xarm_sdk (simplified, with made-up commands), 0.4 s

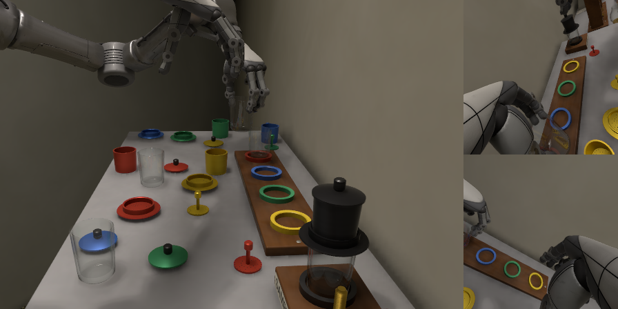R 614 102 272, 0 0 -100, 100 0 0, 104, tips 9 -10 133, 25 112 135, 7 113 135, -11 113 131. L 685 315 168, -1 0 -100, -77 64 1, 49, tips 13 -17 134, 26 -82 135, 7 -83 135, -11 -47 60. Camera 704 -570 344, -4 95 -32, 100 5 2
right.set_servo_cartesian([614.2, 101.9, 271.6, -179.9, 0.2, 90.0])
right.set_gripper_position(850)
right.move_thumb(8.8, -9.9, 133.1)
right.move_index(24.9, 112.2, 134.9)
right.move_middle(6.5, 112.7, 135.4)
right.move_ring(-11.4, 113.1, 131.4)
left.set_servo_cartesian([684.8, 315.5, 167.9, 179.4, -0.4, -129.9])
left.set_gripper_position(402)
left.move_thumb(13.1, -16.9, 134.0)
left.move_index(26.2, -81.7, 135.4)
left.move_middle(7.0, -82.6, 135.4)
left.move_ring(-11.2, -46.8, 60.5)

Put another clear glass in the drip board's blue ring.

right.set_servo_cartesian([614.3, 101.5, 271.5, -179.9, 0.1, 89.9])
left.set_servo_cartesian([740.0, 254.6, 134.3, 179.8, -0.2, -129.8])
left.set_gripper_position(281)
left.move_thumb(13.1, -30.9, 132.0)
left.move_index(25.4, -74.6, 133.7)
left.move_middle(6.7, -75.3, 133.3)
left.move_ring(-11.2, -46.9, 60.5)
